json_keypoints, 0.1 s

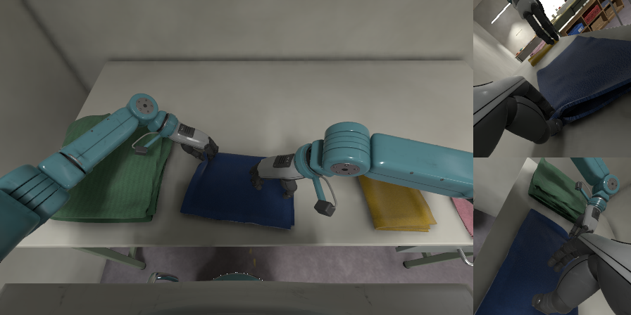R 351 -87 888, -4 -8 -100, 44 89 -9, 52, tips 15 14 124, 21 80 125, 5 81 125. L 486 94 817, -2 -21 -98, 10 97 -21, 0, tips 15 -42 122, 16 -58 125, 4 -56 124. Base. Head 0 57. Camera 128 0 1376, 54 0 -84, 0 -100 0
{"right": {"points": [356.1, -77.6, 1007.1, 335.5, -118.7, 890.6, 367.2, -54.5, 884.5], "thumb": [15.2, 13.7, 124.2], "index": [20.7, 80.3, 125.2], "middle": [4.5, 80.9, 125.4]}, "left": {"points": [488.5, 118.9, 934.2, 487.5, 104.1, 814.7, 485.5, 84.6, 818.8], "thumb": [15.2, -42.1, 121.6], "index": [16.0, -57.6, 124.6], "middle": [3.8, -55.5, 123.6]}, "base": [0.0, 0.0, 0.000], "head": [0.000, 0.998]}

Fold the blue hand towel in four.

{"right": {"points": [356.0, -71.5, 1007.1, 336.1, -112.9, 890.6, 366.6, -48.3, 884.5], "thumb": [15.5, 13.7, 124.1], "index": [20.7, 80.0, 125.2], "middle": [4.5, 80.4, 125.6]}, "left": {"points": [488.5, 118.6, 933.3, 487.5, 104.1, 813.7, 485.5, 84.6, 817.8], "thumb": [18.4, -65.3, 110.4], "index": [19.4, -38.1, 116.4], "middle": [4.4, -47.9, 120.3]}, "base": [0.0, -0.1, 0.000]}
